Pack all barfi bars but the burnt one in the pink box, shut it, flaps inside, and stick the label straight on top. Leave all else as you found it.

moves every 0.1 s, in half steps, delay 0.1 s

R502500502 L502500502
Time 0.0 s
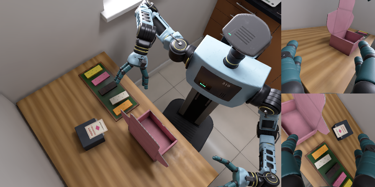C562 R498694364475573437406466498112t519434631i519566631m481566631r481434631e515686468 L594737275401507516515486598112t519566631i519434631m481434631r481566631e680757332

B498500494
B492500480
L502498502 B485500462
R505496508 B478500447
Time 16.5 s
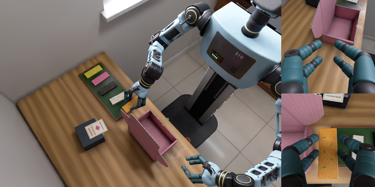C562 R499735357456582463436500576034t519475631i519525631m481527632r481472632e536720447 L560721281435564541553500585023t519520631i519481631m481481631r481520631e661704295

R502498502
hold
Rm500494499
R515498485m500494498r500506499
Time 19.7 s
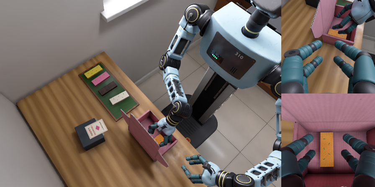C562 R529744318456581462435500576056t519464631i519536631m481536631r481464631e547721414 L560721281435564541553500585023t519520631i519481631m481481631r481520631e661704295

R413476615e457510591
R405490620502504500500e458506603
R404496624502506500500e458500609
R404500624e467496612
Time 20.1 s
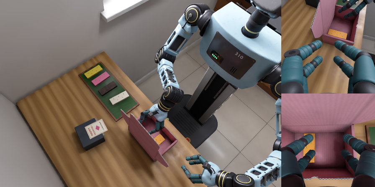C562 R516740335456582463437500577056t519464631i519536631m481536631r481464631e541723429 L560721281435564541553500585023t519520631i519481631m481481631r481520631e661704295

R406504626502508502500e473492613
R410508625500508502500e479486615
R412514627502510502500e485480616
R414518627502510500500e491474613
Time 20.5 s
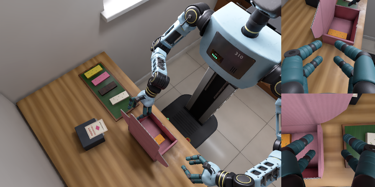C562 R502741353454582465439500579056t519464631i519536631m481536631r481464631e537721447 L560721281435564541553500585023t519520631i519481631m481481631r481520631e661704295

R416522627502510500500e497470611
R419530622502510500500e502468604
R427542614500510500500e509468594
R442542590
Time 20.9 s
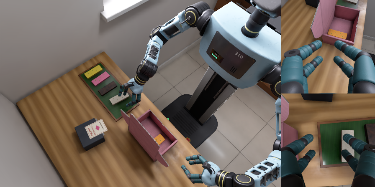C562 R489745372453582467443500582056t519464631i519536631m481536631r481464631e537717463 L560721281435564541553500585023t519520631i519481631m481481631r481520631e661704295

R464530560
hold
hold
hold
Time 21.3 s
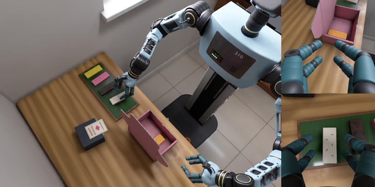C562 R483749381452582468445501584056t519464631i519536631m481536631r481464631e538714469 L560721281435564541553500585023t519520631i519481631m481481631r481520631e661704295

R500500502
hold
R494516497
R481546486502502502500
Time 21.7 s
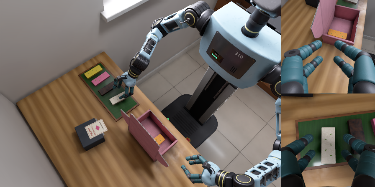C562 R483750382452582469446500584056t519464631i519536631m481536631r481464631e538714469 L560721281435564541553500585023t519520631i519481631m481481631r481520631e661704295

R474566480
R478572482
R487556489
R496536496
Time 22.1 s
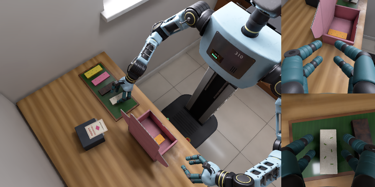C562 R479760379452582470446499584056t519464631i519536631m481536631r481464631e539717464 L560722281435564541553500585023t519520631i519481631m481481631r481520631e661704295

R500516500
hold
Rt500510500i500489500m500490501r500510500
Rt500504499i500493499m500494500r500507499
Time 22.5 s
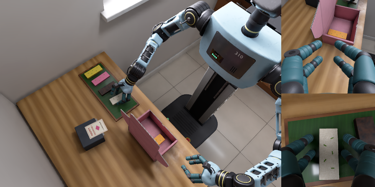C562 R479762379451582470446499584052t519466631i519534631m481534631r481466631e540718464 L560721281435564541553500585023t519520631i519481631m481481631r481520631e661704295

Rt500504500i500496500m500496500r500504500
Rt500505500i500496500m500495500r500505500
Rt500506499i500492499m500492499r500507499
Rt500511497i500483496m500483496r500516496
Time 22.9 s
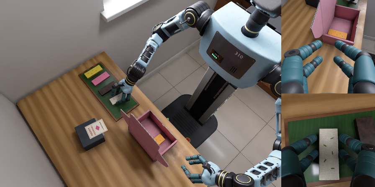C562 R479762379451582470446499584037t519474631i519527631m481528631r481472631e540718464 L560721281435564541553500585023t519520631i519481631m481481631r481520631e661704295

Rt500514496i500477493m500476493r500523493
Rt500509497i500485495m500480494r500520494
R502474500t500493502i500511503m500499500r500501500
R502430500r500501501e478486504
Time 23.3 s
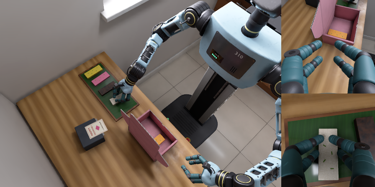C562 R479761378451582470446499584019t519480629i519515628m481527631r481473631e540718464 L560721281435564541553500585023t519520631i519481631m481481631r481520631e661704295

R511394489498498500500r500502501e470482497
R531380471498494500500t500497501e466486481
R555390446500490500500m500497500r500504500e472498459
R577412424500486500500e480510438
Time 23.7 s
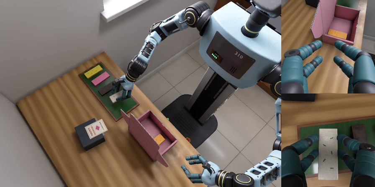C562 R482746375452582468444500583034t519475631i519525631m481528631r481472632e535716463 L560721282435564541553500585023t519520631i519481631m481481631r481520631e661704295

R589432407500484500500m500496500r500505499e486518421
R599448400500482500500e491520410
R586460413500484500500m500495499e494516418
R559474444r500505498
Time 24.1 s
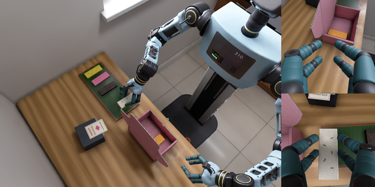C562 R496737361454582465438499578035t519474631i519525631m481528632r481473632e534719451 L560722281435564541553500585023t519520631i519481631m481481631r481520631e661704295

Rm500494499
Rm500494499r500506498
hold
Rm500493499
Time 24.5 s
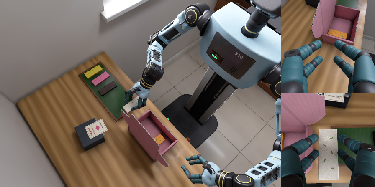C562 R499735357455582464436499577035t519474631i519525631m481528632r481473631e534719447 L560721281435564541553500585023t519520631i519481631m481481631r481520631e661704295

Rr500506499
R514500483m500492498r500507499
R537502448
R560502414
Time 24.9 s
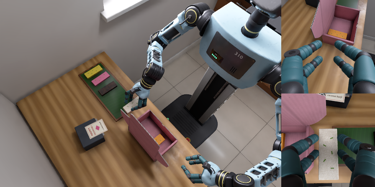C562 R501735355455582464436499577035t519474631i519525631m481527631r481473631e534720445 L560721281435564541553500585023t519520631i519481631m481481631r481520631e661704295

R576502392m500492498
R581508386r500508498e523504389
R581520388m500492498r500509498e528500397
R567544403e530500419
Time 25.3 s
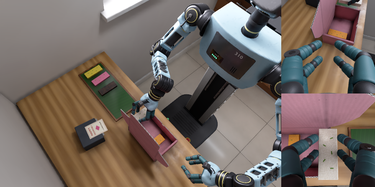C562 R512737338455582464436499577035t519474631i519525631m481527631r481473631e538721428 L560722281435564541553500585023t519520631i519481631m481481631r481520631e661704295

R547574429e531506451
R528600455m500491498r500510498e528510481
R512618477e524512502
R503616490
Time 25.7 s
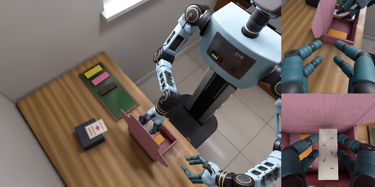C562 R518750328455582464436498577035t519474631i519525631m481527631r481473631e542722422 L560721281435564541553500585023t519520631i519481631m481481631r481520631e661704295

R500598500r500511498
R498568504t500489500i500511500m500502499r500499499
Rm500504499r500497499
Rm500505499r500495499
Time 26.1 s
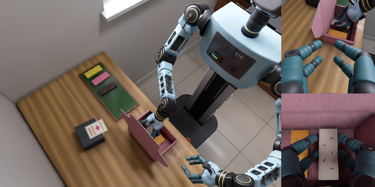C562 R518762327455582464436499577050t519466631i519532631m481529631r481472631e545724424 L560721281435564541553500585023t519520631i519481631m481481631r481520631e661704295

Rm500506500r500495500
Rm500506500r500494500
R500500502
R502476504
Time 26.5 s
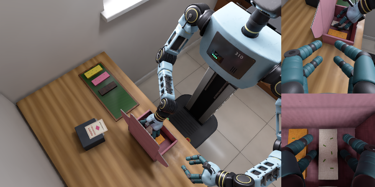C562 R518763327455582464436499577056t519464631i519536631m481535631r481466631e545724424 L560722281435564541553500585023t519520631i519481631m481481631r481520631e661704295

R507430507
R508390517e480490496
R501368530
R481382554
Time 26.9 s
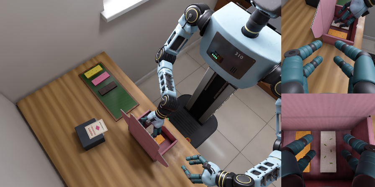C562 R519751329455582463436499577056t519464631i519536631m481536630r481465631e543723424 L560722281435564541553500585023t519520631i519481631m481481631r481520631e661704295

R454416581
R428452605500498500500e460492588
R411478619500498502500e463488612
R404492626e466482624
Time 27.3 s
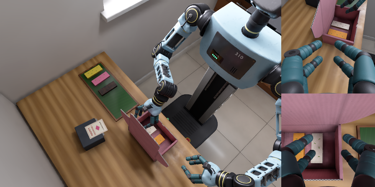C562 R510740342456582463435500576056t519464631i519536631m481536630r481465631e537722435 L560721281435564541553500585023t519520631i519481631m481481631r481520631e661704295

R404500626498498502500e472474627
R404506626e478468627
R404508626e484460624
R404510626500500502500e490452620
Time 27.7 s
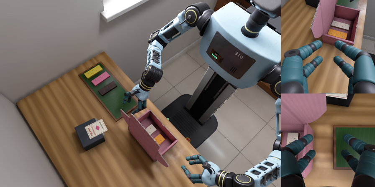C562 R495741361456581461434500575056t519464631i519536631m481536630r481465631e534718454 L560721281435564541553500585023t519520631i519481631m481481631r481520631e661704295

R404508624e493444613
R404510624500498504500
R404510624
R404510624
